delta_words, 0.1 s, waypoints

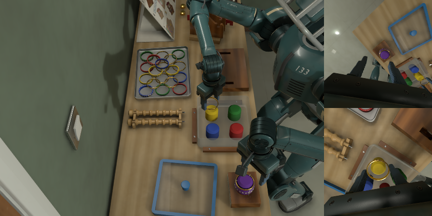R 99 1119 918, -1 100 0, 75 0 66, 62. L 188 962 514, 1 100 0, -59 0 81, 60. Base. Camera 1209, -7 78 63, 100 8 0

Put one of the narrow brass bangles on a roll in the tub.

R right 4 down 7 near 6 tipaway 0 close 4 L right 0 cw 1 B500500500
